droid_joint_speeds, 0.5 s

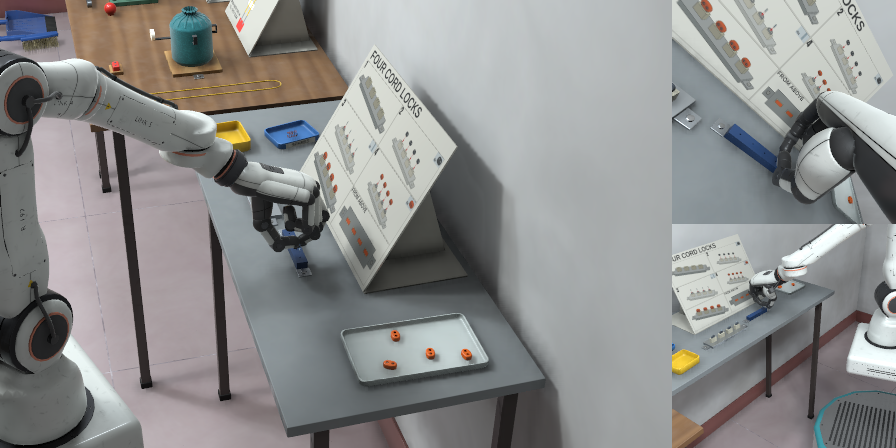R joints -21 -1 129 -81 47 76, 573 44 34, 11 -26 -96, 93 -32 19, 0, tips 24 58 154, 26 75 156, 9 64 89, -14 60 80, -31 59 72. Torso joints 342. Base. Camera -268 -1226 1077, 49 68 -55, 82 -58 1

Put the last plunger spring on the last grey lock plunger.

[-0.20, 0.13, -0.25, 0.09, 0.32, -0.11, 1.00, 0.000, 0.000, 0.000, 0.000, 0.000, 0.000, 0.000, 0.000, 0.000, 0.000, 0.000, 0.000, 0.000, 0.000, 0.000, 0.000, 0.000, 0.000, 0.000]
